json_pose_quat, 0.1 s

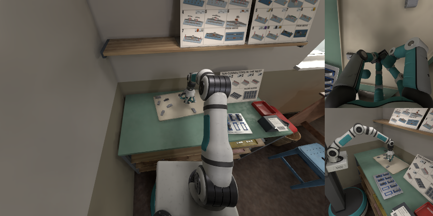R 714 -32 69, 0 0 -100, 91 -41 0, 12, tips 0 -15 146, 25 -8 108, 8 11 147, -8 11 146, -25 -9 108. Base. Camera 20 188 794, 64 1 -77, 1 -100 0
{"arm": {"position": [0.714, -0.032, 0.069], "rotation": [0.001, 0.838, 0.545, 0.001], "gripper": 0.012, "thumb": [0.000, -0.015, 0.146], "index": [0.025, -0.008, 0.108], "middle": [0.008, 0.011, 0.147], "ring": [-0.008, 0.011, 0.146], "little": [-0.025, -0.009, 0.108]}, "base": [0.000, 0.000, 0.000]}

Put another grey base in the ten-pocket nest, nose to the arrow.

{"arm": {"position": [0.684, -0.083, 0.069], "rotation": [0.000, 0.746, 0.666, 0.001], "gripper": 0.000, "thumb": [0.000, -0.007, 0.142], "middle": [0.005, 0.005, 0.144], "ring": [-0.005, 0.005, 0.143], "little": [-0.026, -0.008, 0.109]}}
